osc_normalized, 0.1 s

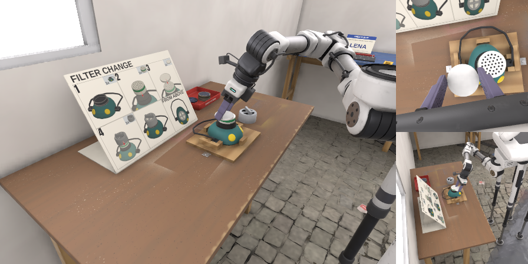R 616 51 962, 40 5 -91, 11 -99 0, 58. Base. Camera 299 646 1280, 49 -71 -51, -81 -58 2

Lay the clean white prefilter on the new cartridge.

[0.018, -0.103, 0.002, 0.004, -0.010, -0.056, 0.11, 0.000, 0.000, 0.000]
